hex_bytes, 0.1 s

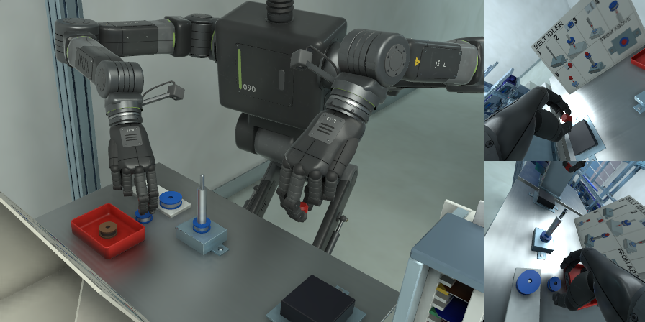R -155 542 800, 2 100 -4, 33 -4 -94, 49, tips 15 15 124, 24 79 126, 6 78 125, -10 40 66, -21 39 60. L 103 405 595, 0 100 0, 66 0 75, 9, tips 15 -34 124, 24 -59 125, 6 -59 125, -10 -43 56, -22 -42 51. Camera 588, 2 49 87, 100 -5 0

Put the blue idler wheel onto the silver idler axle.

8067EB85C8028027C18947FF8258008017D88018017DD803800800800800800800800800800800800800FFF800800800800800800800800800800800800800800800
